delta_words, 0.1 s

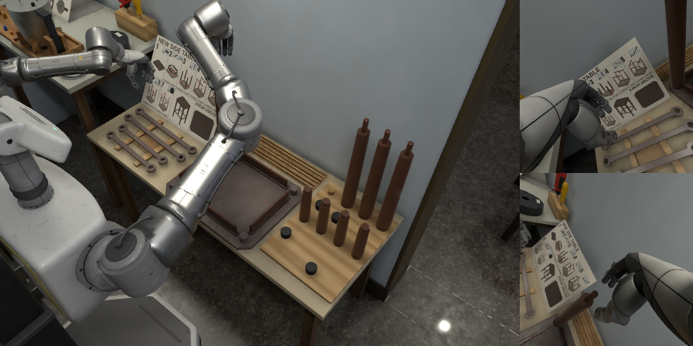R -128 791 1213, 1 100 4, 10 -4 99, 50, tips 13 18 134, 25 84 136, 7 84 136, -11 81 131. L -416 946 1296, 0 100 0, -63 0 -78, 36, tips 14 -24 134, 25 -77 135, 6 -76 135, -11 -77 132. Base. Camera 1218, 0 74 67, 100 0 0

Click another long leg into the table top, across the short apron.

R right 51 up 18 near 29 cw 2 open 11t499495500i500506500m500505500r500509500 L right 1 tipaway 0 close 1t500500500i500500500m500500500r500501500 B500500500
